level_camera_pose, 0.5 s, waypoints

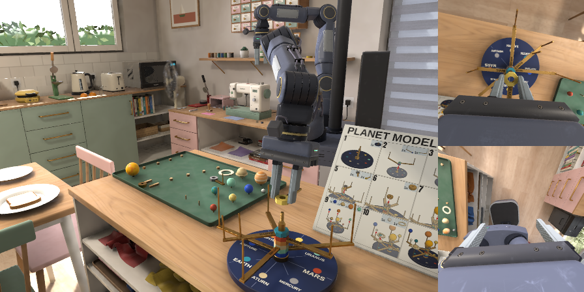R 207 69 1635, 0 100 0, 46 0 89, 110. L 129 303 627, -13 98 -15, -77 0 64, 29. Base. Camera 1317, -1 29 96, 100 3 0
R552517659500600500546500589110 L532576407487598485423500564029 B500500500

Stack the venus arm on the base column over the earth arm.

L532587407487598485423500564000
